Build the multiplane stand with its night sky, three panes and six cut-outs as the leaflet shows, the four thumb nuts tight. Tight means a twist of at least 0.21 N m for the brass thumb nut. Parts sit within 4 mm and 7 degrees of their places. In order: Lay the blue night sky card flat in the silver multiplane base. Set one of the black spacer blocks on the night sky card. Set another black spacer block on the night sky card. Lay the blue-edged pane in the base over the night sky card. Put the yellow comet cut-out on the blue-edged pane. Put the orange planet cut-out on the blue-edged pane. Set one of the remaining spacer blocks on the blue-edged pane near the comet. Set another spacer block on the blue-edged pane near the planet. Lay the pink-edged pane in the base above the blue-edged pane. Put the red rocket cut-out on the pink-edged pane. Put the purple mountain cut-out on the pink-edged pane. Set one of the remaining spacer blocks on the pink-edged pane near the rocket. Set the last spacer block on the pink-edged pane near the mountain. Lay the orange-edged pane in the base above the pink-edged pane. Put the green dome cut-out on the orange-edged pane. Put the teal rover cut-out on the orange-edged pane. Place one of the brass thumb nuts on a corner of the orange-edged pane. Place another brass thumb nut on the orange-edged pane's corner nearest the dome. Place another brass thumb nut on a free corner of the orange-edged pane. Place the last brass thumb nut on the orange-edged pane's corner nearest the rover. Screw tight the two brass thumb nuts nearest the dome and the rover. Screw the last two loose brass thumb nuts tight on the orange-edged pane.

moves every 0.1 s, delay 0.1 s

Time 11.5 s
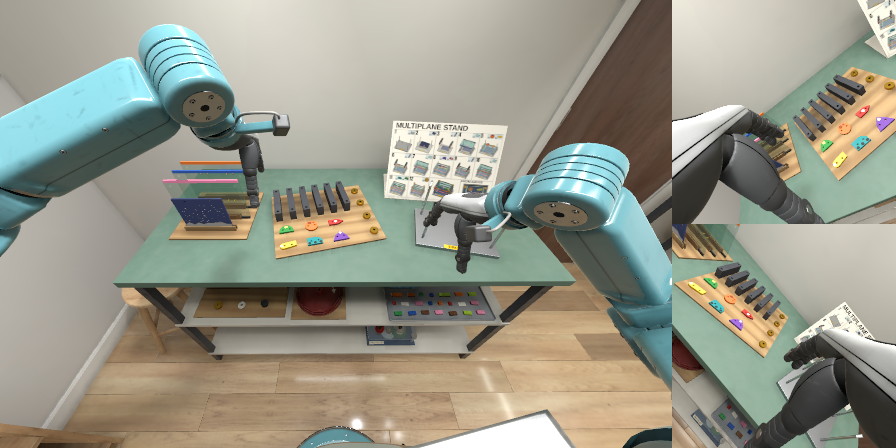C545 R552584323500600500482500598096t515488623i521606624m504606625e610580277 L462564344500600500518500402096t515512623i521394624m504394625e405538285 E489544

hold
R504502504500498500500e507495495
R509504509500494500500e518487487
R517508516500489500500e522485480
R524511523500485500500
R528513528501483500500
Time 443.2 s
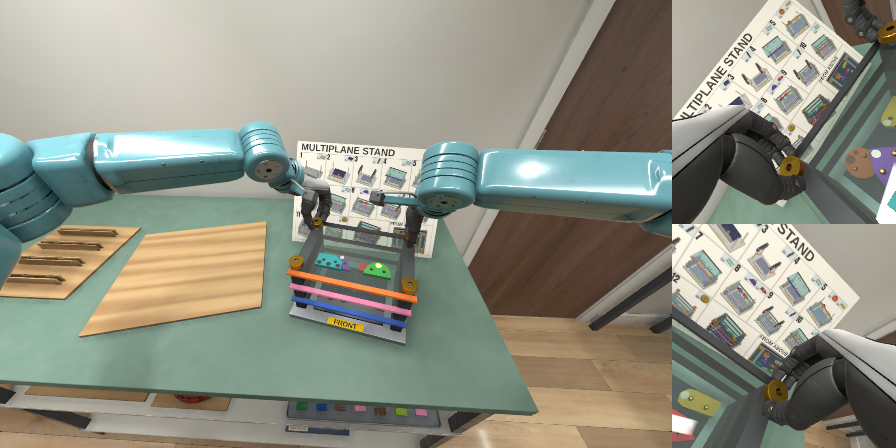C540 R541585341500600500543500590023t515527624i524564625m506565625e596529285 L489585355499600500441499419023t516472625i524435625m506435625e411532301 E504539

R501500500500542499500e463491513 L501501501500543500500t498488496
R501501499499542499500e459483510 L501501501500543500500
R501500500500546500500e458485508 L500501501500546500500
R501500500500548500500e458492507 L500501501500549500500
R501500500500541500500e467499505 L501501500500542500500
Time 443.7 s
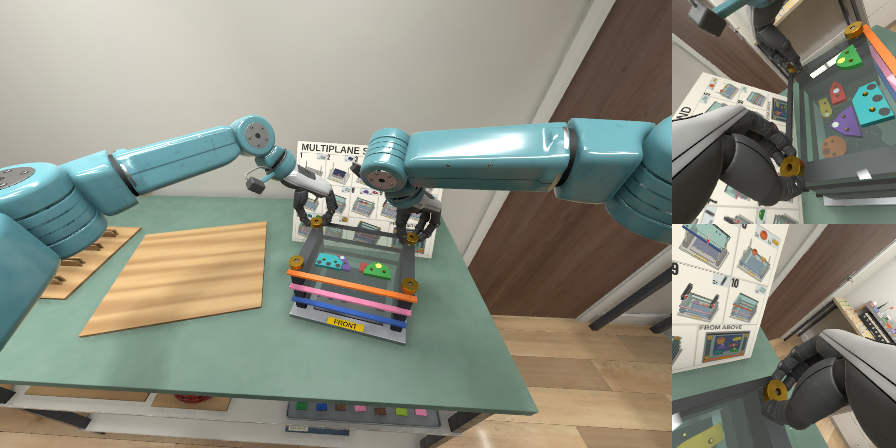C540 R541585341500600500596500529023t516527625i524564625m506564625e575523292 L489585355500600500401500487023t515473624i524435625m506435625e417541303 E504539

R501500500500531499500e474500503 L501500500500532500500
R501500500500517500500 L501500500500518501500
R500500500500506500500 L501500500500507501500
Rt501513497m500496499
hold
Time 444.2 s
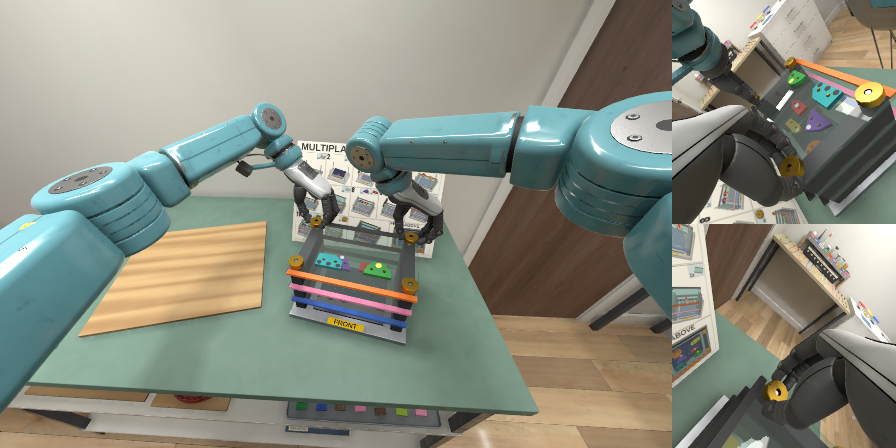C540 R541584341500600500598500482023t516527625i524564625m506564625e564523294 L489584355501600500406501535023t515473624i524435625m506435625e432542306 E504539

Rt501510497i499496499m500496499 Lt498490498i499505499m500504499
Rt500504499i500499500m500498499 Lt499496500i500502500m500501500
Rt500499500i500501500m500500499 Lt500501500i500499500m500499500
Rt500499500i500501500m500501500
Rt500498500i500502500m500502500 Lt500501500i500498500m500498500
Rt500498500i500502500m500503500 Lt500502500i500497500m500497500
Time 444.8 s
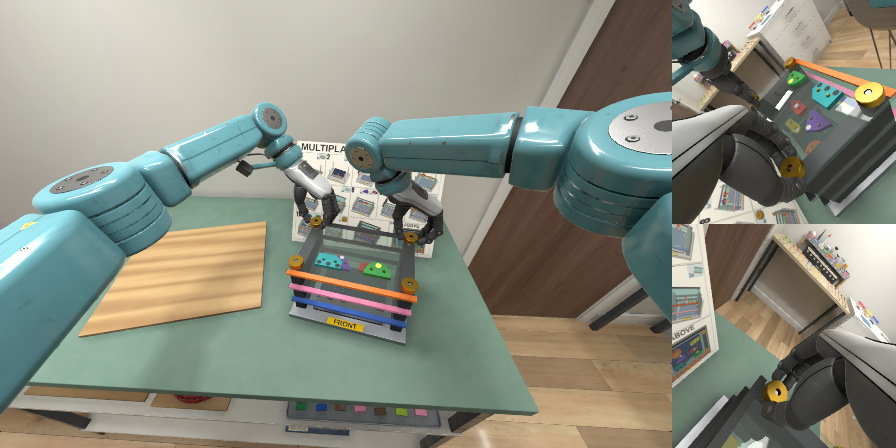C540 R541584341500600500598500482026t516525625i524566625m506566625e564523294 L489584355500600500406500535026t516475624i524434625m506434625e433542306 E504539

Rt500498500i500502500
hold
Ri500501500m500502500 Lt500500499i500499500m500499500
R500500500500497500500t500501500i500501500 L500500500500497500500t500499500m500499500
R500500500500493500500t500501500i500501500 L500500500500494500500
R500500500500484500500i500501500e509490496 L499500500500484500500
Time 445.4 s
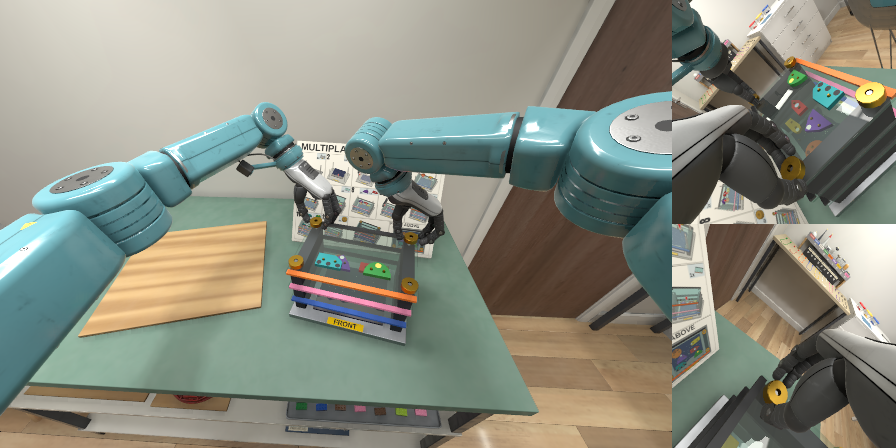C540 R541584341500600500599500484031t515523625i524568625m506569625e564523294 L489584355500600500406500534031t515476624i524431626m506431625e432542306 E504539

R500500500500473500500i500501500 L499500500500472500500
R500500500500462500500 L499500500500462500500
R500500500500456500500 L500501500500455500500
R500500500500454500500e534486487 L501499500500454499500
R500499500500456501500 L501499499500456499500
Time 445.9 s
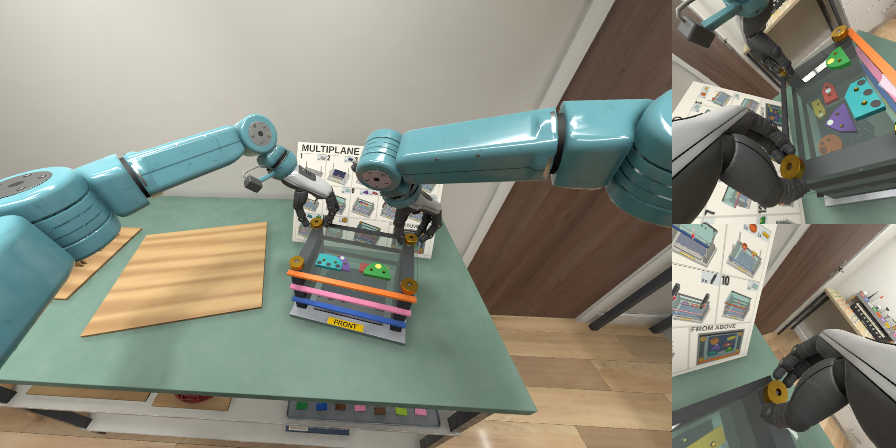C540 R541586341501600500592500538031t516524625i524570625m506570625e574518291 L489586356499600500402499479030t516476625i524431626m506431625e415541303 E504539

R500500500500457501500 L500500499500457499500
R500499500500457501500 L501500500500456499500e499486498
R501500500500457500500 L501500500500455500500
R500500500500454500500e538506481 L500499500500453500500
R500501500500449500500 L500500501500448500500
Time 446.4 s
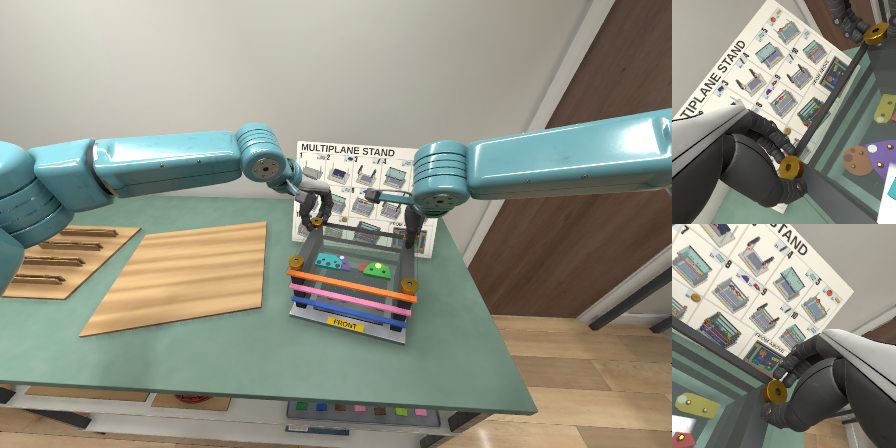C540 R541585341500600500535500594031t516524625i524570625m506570625e594516282 L489585355499600500449500414030t516476625i524431626m506431625e411533301 E504539

R501500500500449500500e531509481 L500500501500448500500
R501501500500455501500 L501500501501454500500
R500500501500460501500 L500500500500459500500
R500500501500461500500 L500499500500460500500e537497504
R500500501500461500500e506526503 L500500500500461500500
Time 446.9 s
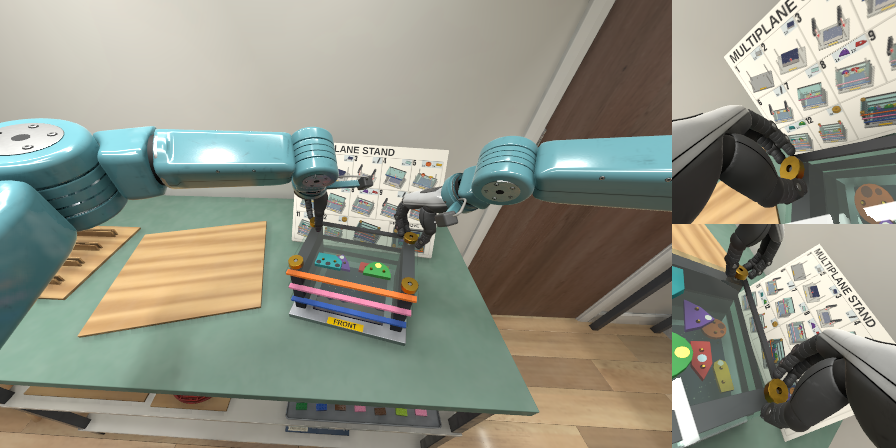C540 R541584340500600500451500587031t516524625i524570625m506570625e608521274 L489584355500600500533500406030t515476625i524431626m506431625e428530305 E504539

R500500500500461500500e503540508 L500500500500461500500
R501501500500457500500e494544514 L500502500500458500500
R501501500500453500500 L500501500500454500500
R500500500500456500500 L500499499500457500500e547507495
R499500499501464500500 L500500499500466500500
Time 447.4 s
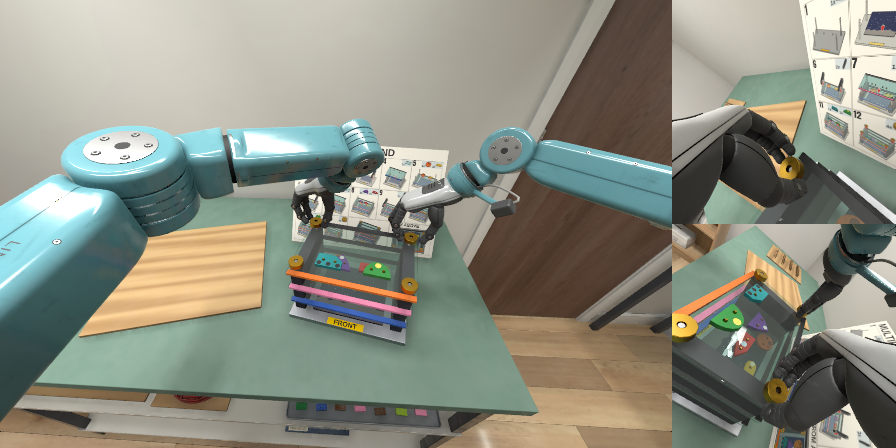C540 R541585341500600499404500528031t516524625i524570625m506570625e606538279 L489585355500600500590500457030t515476625i524431626m506431625e450532305 E504539

R499500500501477500500 L500499500500479501500
R499500500 L500501500500491501500
hold
hold
hold
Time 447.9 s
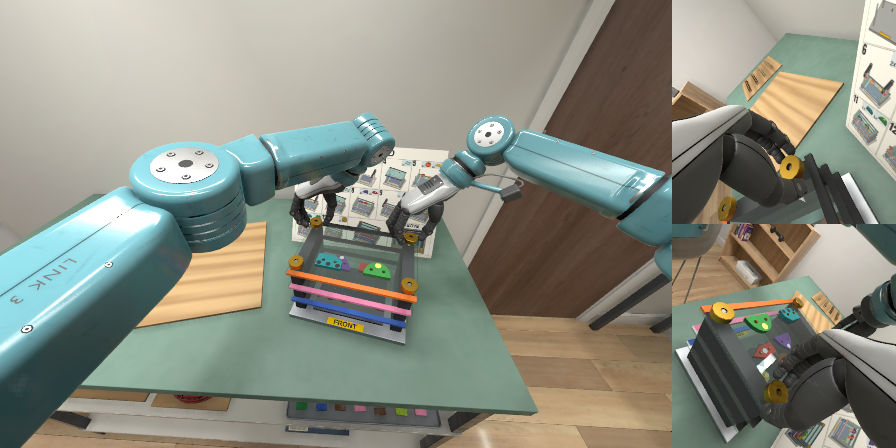C540 R540585341499600500400499492031t516524625i524570625m506570625e599541285 L489585355500600500600500491030t515476625i524431626m506431625e462535302 E504539

hold
hold
L499499501
hold
L500500501
hold
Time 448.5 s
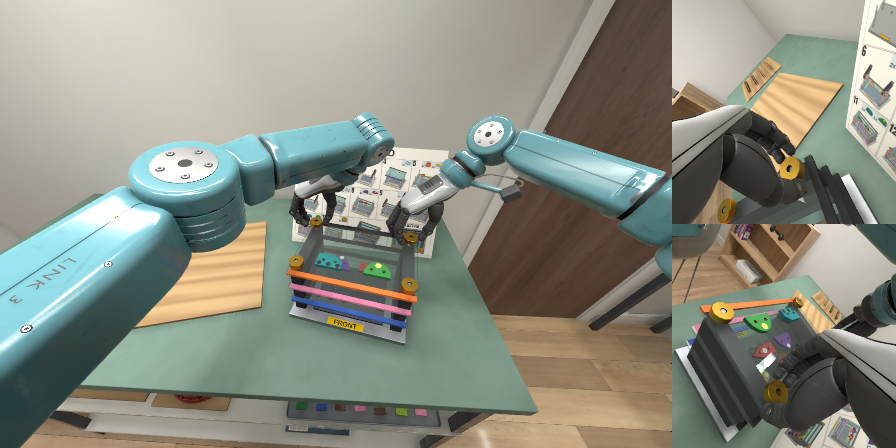C540 R540585341500600500400500492031t516524625i524570625m506570625e599541285 L489585356500600500600500490030t515476625i524431626m506431625e462535302 E504539

hold
Rt500504500i500497500m500497500 Lt500496500i500504500m500503500
Rt500506500i500495500m500495500 Lt500494500i500506500m500505500
R501500500 Li500506500m500505500
Rt499500500i500495500m500495500 Lt499500500i500506500m500501500
Rt500503499i500499499m500499499 Lt500496499i499502499m500502499
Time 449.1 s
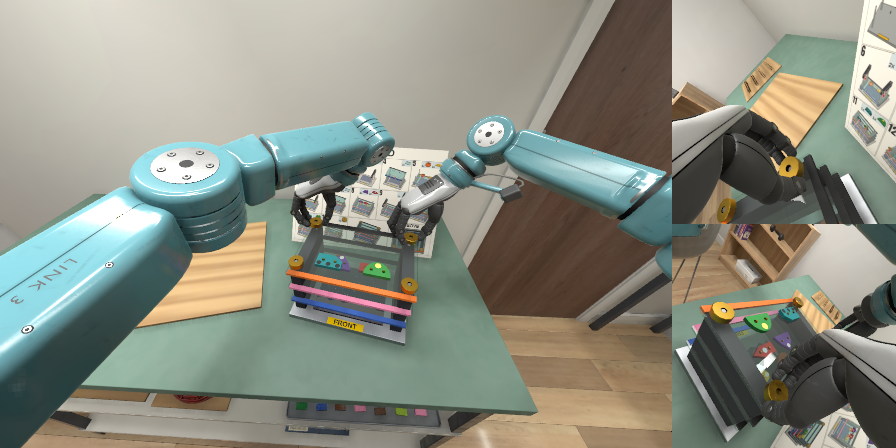C540 R541585341500600500400500492025t515527625i524566625m506567626e599541285 L489585356500600500600500490024t516474625i524435626m506433626e462535302 E504539

Rt500508498i499497499m500497498 L500500500t500490497i499503498m500504498
Rt501513497i499496499m500496498 Lt501486496i499504498m500505498
Rt501513497i499495499m500495498 Lt500490498i499504499m500504499
Ri499494498m500494498
hold
R500500500500502500500 L500499499500502500500
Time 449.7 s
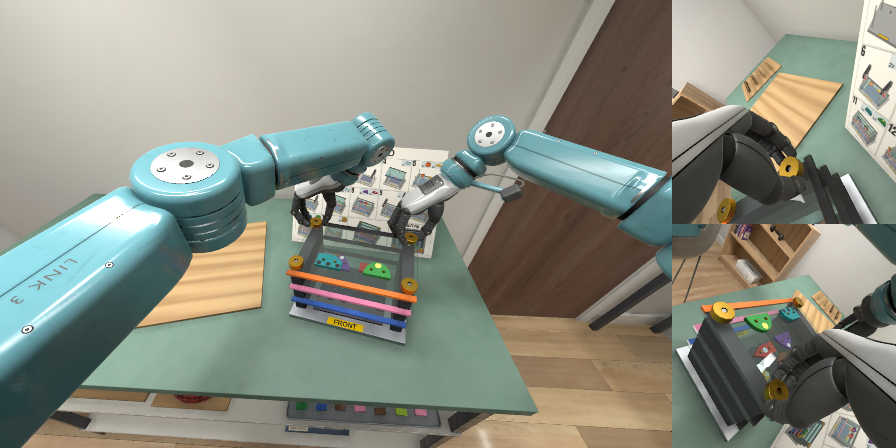C540 R541585341500600500400500492023t515528624i524566625m506566625e599541285 L489585356500600500600500490023t515473625i524436625m506434625e463535302 E504539

R500500500500509500500i499494499 L500500499500509500500
R500500500500519500500 L500500500500519500500
R500500501500533499500 L500499501500534500500e463485506
R500500501500544500500 L499500500500544499500
R500500500500547500500e520481481 L499500500499546500500t500490497e454484502
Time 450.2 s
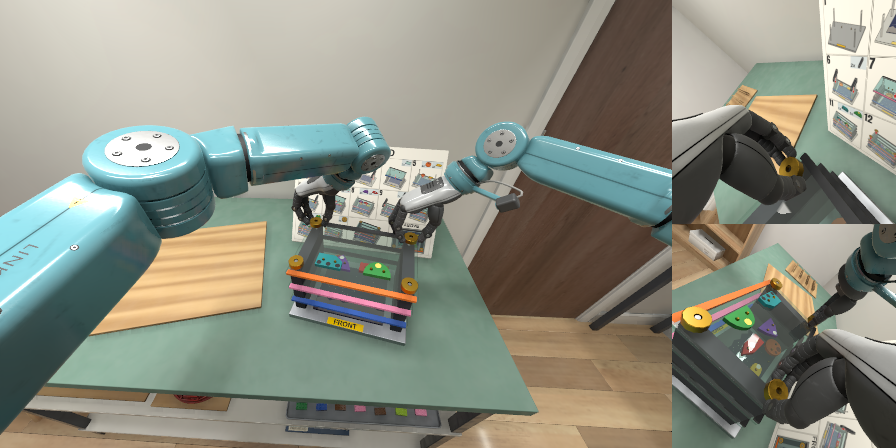C540 R541585341501600500404501529023t516528624i524566625m506566625e605539281 L489585356500600500589501454023t516473625i524436625m506434625e453531305 E504539

R500500501500545501500 L500500500499544500500t500488497i500505499m500505498
R501500501501542501500 L500500500500542500500t499487497i499506499
R501501500500541500500 L499500501500541499500
R500501501500543500500e492494506 L499500501499542500500i499506498
R500500501500547500500 L499500501500546500500
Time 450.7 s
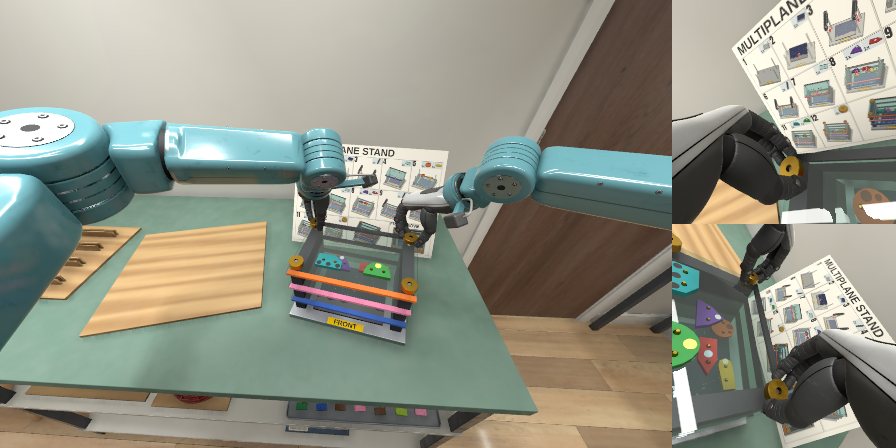C540 R541585341500600500455500589022t516528624i524566625m506566625e610531275 L489585356500600500528500404023t516473625i524436626m507434625e430527305 E504539

R501500501500550500500 L500500501500550500500
R501500501500551500500 L499500501499551499500
R501500501500551500500e465493522 L499500501499550499500
R501501501500548500500e462489520 L500500502500547499500
R501500501500544499500 L500500502500544499500
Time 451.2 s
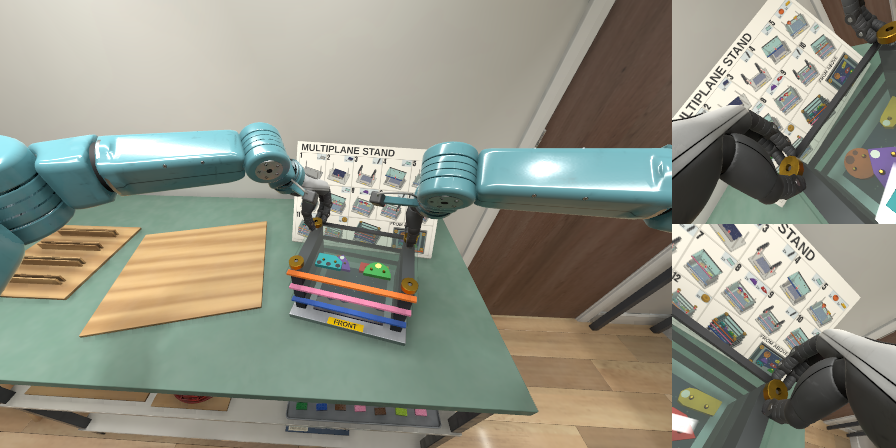C540 R541585341500600500543500590023t516528625i524565625m506565625e598528284 L489585355499600500441499419023t516472625i524435625m507434625e412532301 E504539

R502500500500543499500 L500500502500542499500
R501501500500543500500e463494512 L500500502500542500500
R501501500500544500500e459483508 L500500502500545500500
R502501500500548500500e459489507 L500500502500548499500
R502501500500546500500e464501507 L501500502500546499500
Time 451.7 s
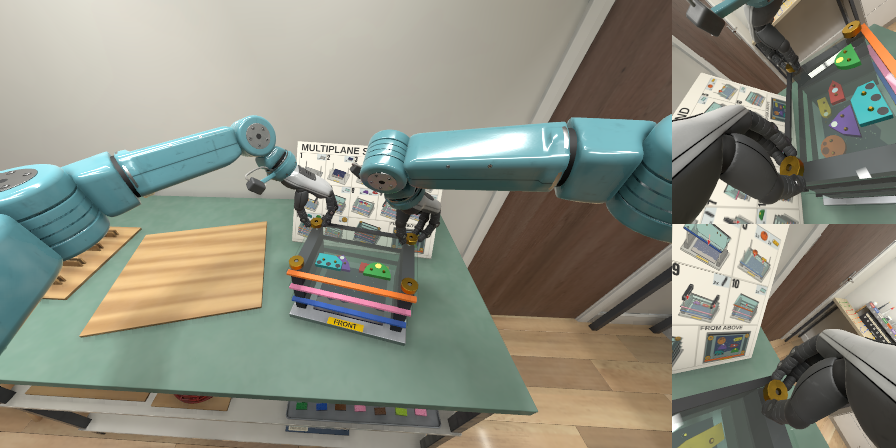C540 R541585341500600500595500530023t516527625i524565625m506565625e577523292 L489585355499600500401499487023t516472625i524435625m507434625e415540303 E504539

R501500500499537500500e470500504 L501500502500537500500
R501500499499525500500 L501500501500525500500
R501500500500512500500
L501500501500503500500
Rm500497499 L501500500
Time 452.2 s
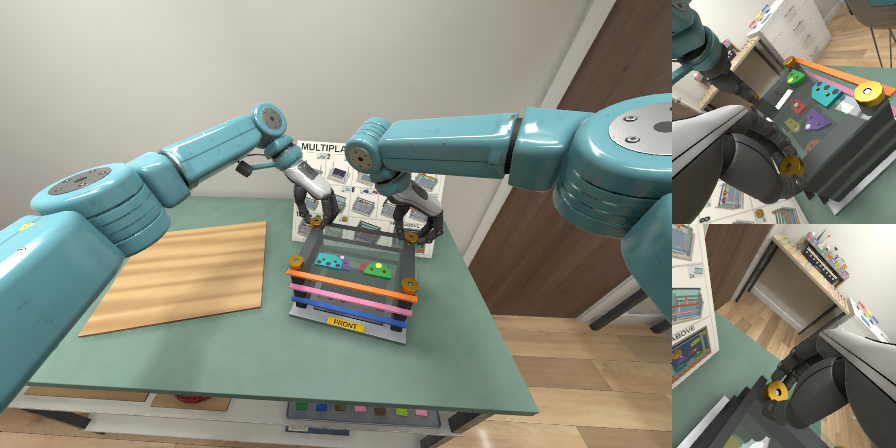C540 R541584341501600500598499481023t515527625i524564625m506565625e564523294 L489585355500600500406500535023t517472625i524435625m507434625e432542306 E504539

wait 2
Rt500507498i500498499m500498499 Lt498493498i499504499m500503499
Rt500501500i500499500m500499500 Lt500499500i500501500m500501500
Rt500499500i500501500m500501500 Lt500501500i500499500m500499500
Rt500499500i500502500m500502500 L501500501t500501500i500498500m500498500
Rt500499500i500503500m500503500 Lt500502500i500497500m500497500
R500501500t500499500i500503500m500503500 Lt500502500i500497500m500497500
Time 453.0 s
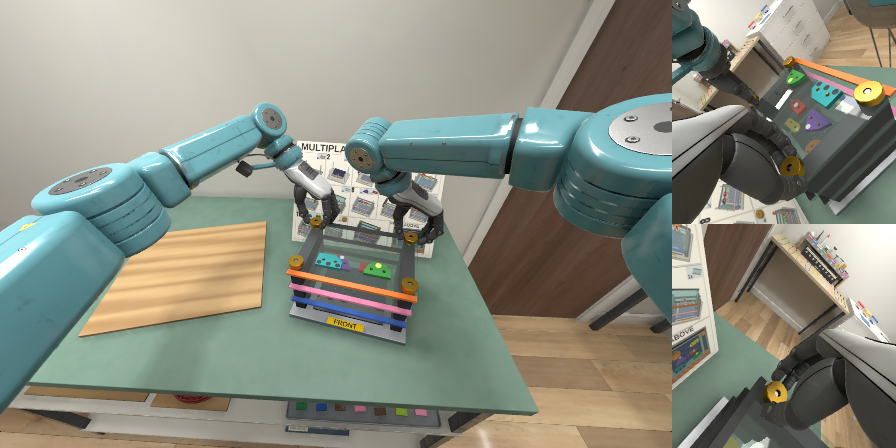C540 R541584341501600500598499481027t515524625i524565625m506566625e564523294 L489585355500600501406500535026t517474625i524434626m507433625e432542306 E504539

Rt500498500i500503500 Lt499503500i500497500
hold
hold
Rt500500499m500501500 Lt499500500
R500500500500498500500t500501499 L500500500499499500500
R500500500500496500500 L500500500499496500500
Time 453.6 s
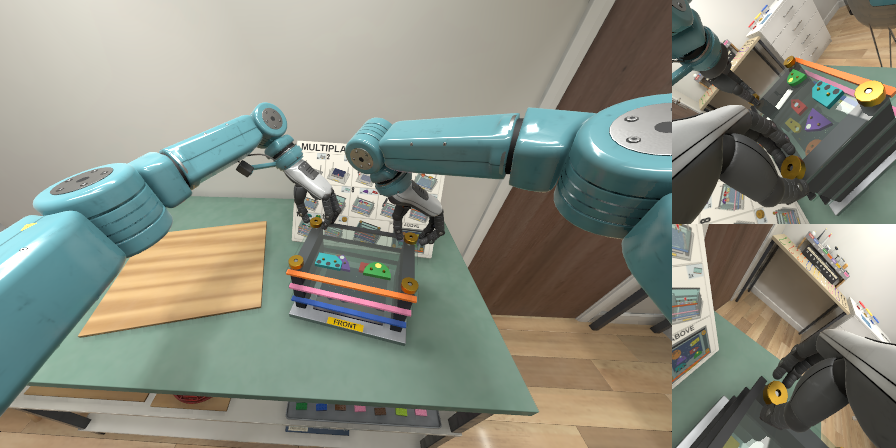C540 R541585341500600500598500482032t515522625i524569625m506569625e564523294 L489585355500600501406500535033t516477625i524430626m507430625e433542306 E504539

R500500500500489500500t500501500 L500500500500489500500
R500500500500478500500 L499500500501478500500t499499500
R500500500500467500500 L499500500500467500500
R500500500500459500500 L500500500500458500500
R500499500500455500500e532485488 L501499500500454500500e465487488
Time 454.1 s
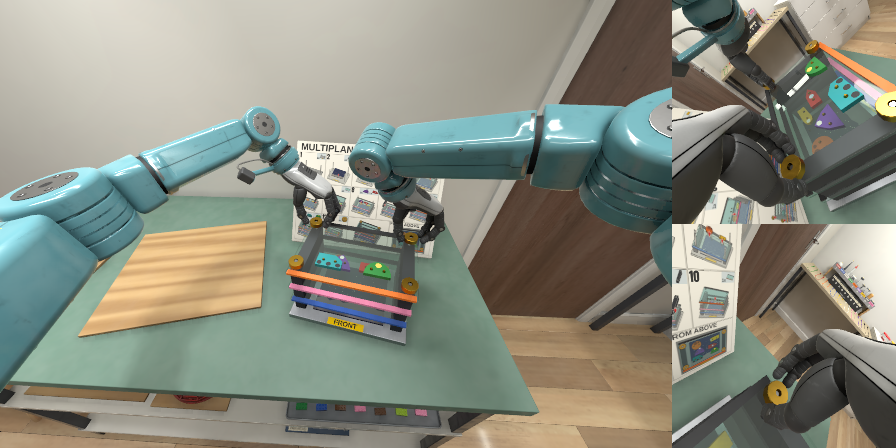C540 R541585341500600500599500514031t515523624i524569625m506569625e570520292 L489585355500600500400500504032t515477625i524430626m507430625e421543305 E504539

R500500500500455500500 L501499499500455499500
R500500500500456500500 L500500499500457499500
R500500500499457501500e538497484 L500501499500457499500
R500500500499457501500 L501500500500456499500
R500500500500456500500 L501499500500454499500
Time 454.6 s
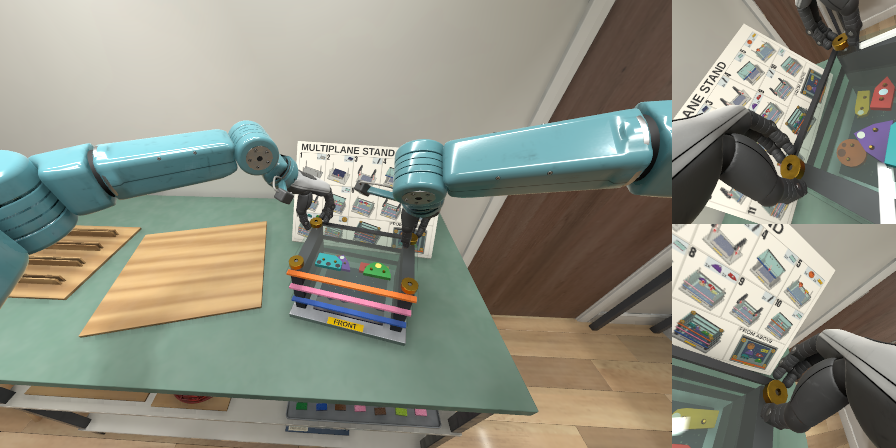C540 R541585341500600500556500583031t515523624i524569625m506569625e588516285 L489585355499600500429500430032t515476625i524430626m507430625e410535300 E504539

R500500500500452500500e538508480 L501499501500450500500
R501500500500448500500 L500499501500447500500
R501500500500452501500e525506483 L500499501500451500500
R501501500499457501500 L500500501500456500500
R500500501500460500500 L499501500500460500500
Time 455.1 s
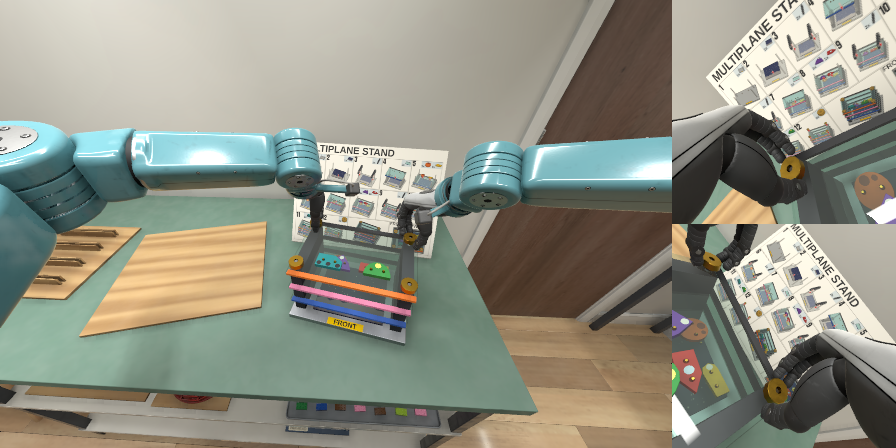C540 R541585341500600500471500596031t515523624i524569625m506569625e605520276 L489585356500600500511500401032t515476625i524430626m507430625e423529304 E504539

R500499501501462500500 L500501500500462500500
R500500501500463500500e505529504 L501500500500462500500t500500499
R500501501500461500500e499539510 L501500500500461500500
R500501500500456500500e491543514 L500500500500457501500
R500501499500453500500 L500500500500454501500
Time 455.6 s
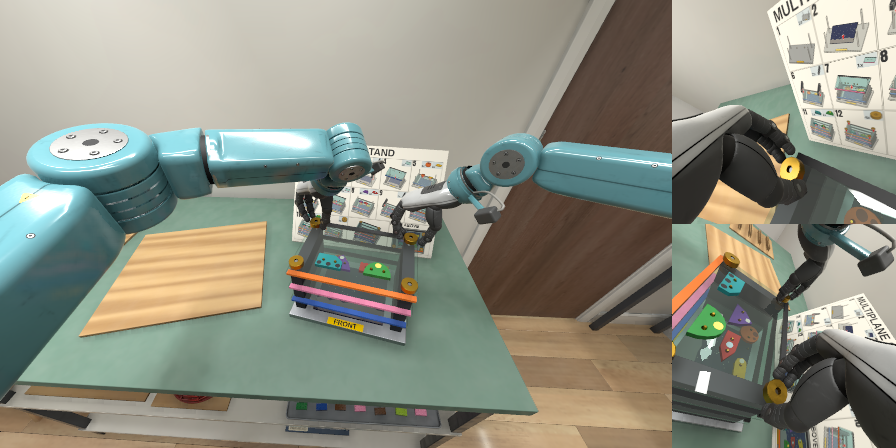C540 R541585341500600500415500553031t515523624i524569625m506569625e609533276 L489585356500600500575500434031t515476624i524430626m507430625e442531306 E504539

R500501499500459500500 L500501499500460500500
R499499500501469500500 L499501499500471500500
R499499500501483500500 L499500500500484500500
R500500500
hold
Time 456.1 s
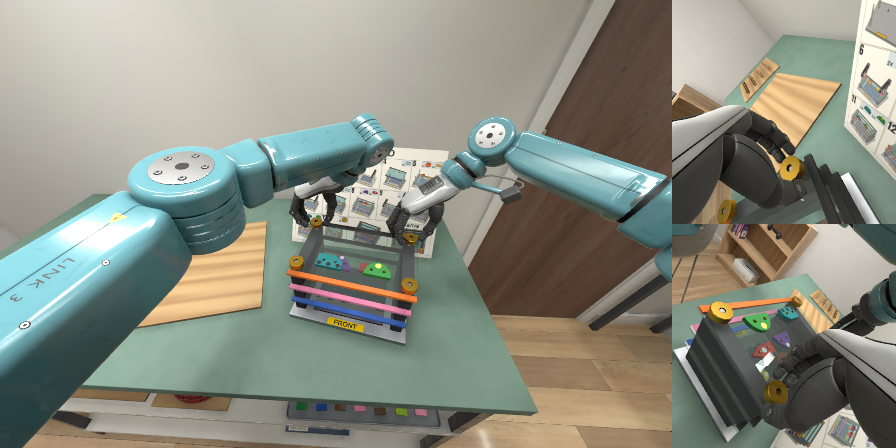C540 R541585341499600500400499493031t515523624i524569625m506569625e599542284 L489585355500600499599500490032t515476624i524430626m507430625e462536303 E504539

hold
Rt500502500i500498500m500498500 Lt500498500i499504500m500503500
Rt500505500i500495500m500496500 Lt500496500i499506500m500506500
Rm500496500 Li500506500
Rt500504500i500495500m500496500 Lt500496501i500506500m500506500
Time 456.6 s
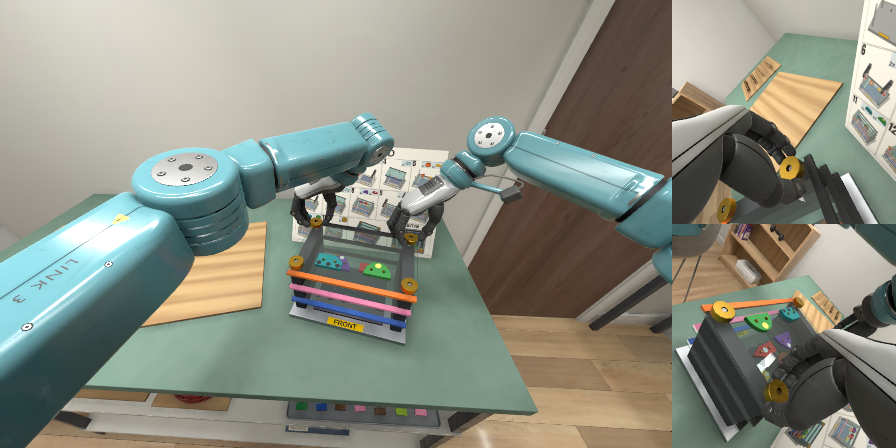C540 R541585341499600500400499492026t515526624i524567625m506567625e599542285 L489585356500600500600500490026t515475624i524434626m507434626e462536303 E504539

Rt500501500i499499500m500499500 Lt500498500i500502499m500502499
Rt500506498i499498499m500498499 Lt501493498i499503498m499503498
Rt501511497i499496498m500496498 Lt501488496i499504498m499504497
Rt501512497i499495498m500495498 Li499505499m499505498
Ri499494499m500494498 Lt501489497i499506499m500506498
hold
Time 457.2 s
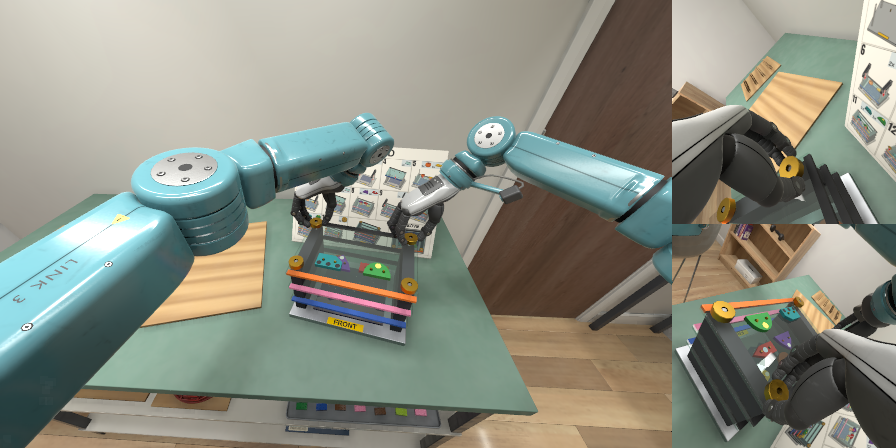C540 R541585341500600500400500492023t516528624i524566625m506566625e599542285 L489585356500600500599500490023t515473624i524436625m506435625e462536303 E504539

R500500500500501500500 L500499500500501500500
R500500500500508500500 L500499500500508500500
R500500500500518500500 L500499500500518500500e477491505
R501500501500532499500 L500499501501532500500e465481506
R501500501500544499500 L500500501500544500500
R501500501500547500500e521482481 L499500500499546500500e454483502
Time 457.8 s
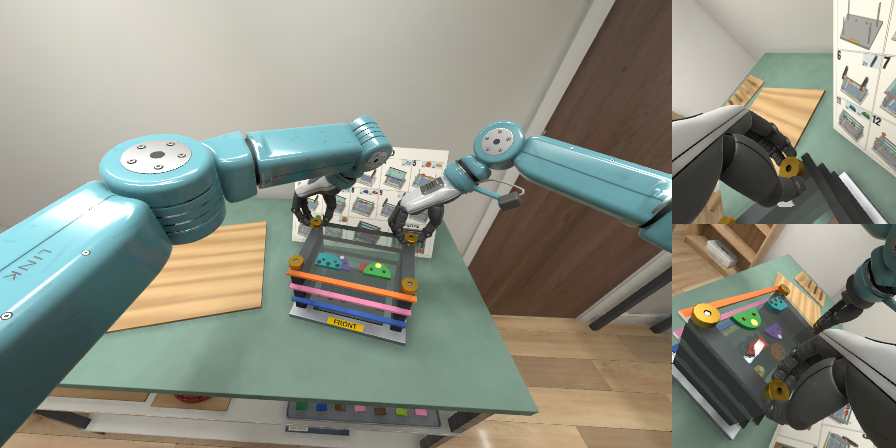C540 R541585341500600500402500519023t515528624i524565626m506566625e605541281 L489585356500600500593500464023t515473624i524436625m506435625e453532305 E504539

R501500501500544501500 L500500500499544500500
R501500501500543501500 L500500500500543500500
R501500500500543500500 L500500501500543499500
R501500500500544500500e495496504 L500500501500544499500
R501500501500547500500 L500500501500547500500
